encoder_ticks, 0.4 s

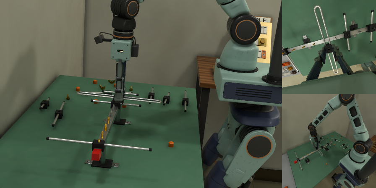R joints -2 32 34 110 -25 46 51, 428 222 182, 0 -1 -100, -1 -100 1, 25. Torso joints 398. Base. Camera 274 1578 658, 6 -94 -33, -99 -9 8
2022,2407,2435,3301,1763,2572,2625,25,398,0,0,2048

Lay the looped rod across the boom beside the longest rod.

1853,2517,2411,3111,1753,2647,2714,2,398,0,0,2048
